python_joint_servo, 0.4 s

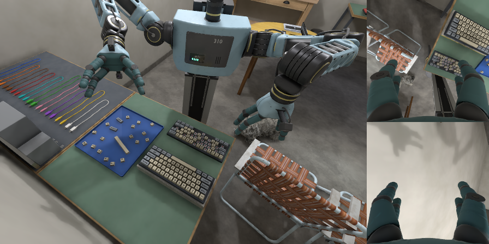R joints 13 130 -5 136 10 -15 26, 521 -236 412, 92 32 -22, -35 94 -7, 112, tips 19 -66 131, 19 66 131, -19 66 131, -19 -66 131. L joints 118 39 -101 88 -69 97 -41, 497 179 298, 0 0 -100, 0 -100 0, 112, tips 19 66 131, 19 -66 131, -19 -66 131, -19 66 131. Torso joints 700. Base. Camera 834 -34 688, -64 -4 -77, -13 99 6
right.servo_j([0.234, 2.272, -0.080, 2.372, 0.182, -0.258, 0.448])
right.gripper.move(0.112)
right.move_thumb(0.019, -0.066, 0.131)
right.move_index(0.019, 0.066, 0.131)
right.move_middle(-0.019, 0.066, 0.131)
right.move_ring(-0.019, -0.066, 0.131)
left.servo_j([2.051, 0.682, -1.761, 1.541, -1.204, 1.699, -0.723])
left.gripper.move(0.112)
left.move_thumb(0.019, 0.066, 0.131)
left.move_index(0.019, -0.066, 0.131)
left.move_middle(-0.019, -0.066, 0.131)
left.move_ring(-0.019, 0.066, 0.131)
torso.move(0.700)
base.move(0.000, 0.000, 0.000)

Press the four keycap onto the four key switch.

right.servo_j([0.753, 2.006, -0.688, 2.338, -0.337, 0.248, 0.738])
left.servo_j([2.050, 0.680, -1.762, 1.538, -1.205, 1.699, -0.725])
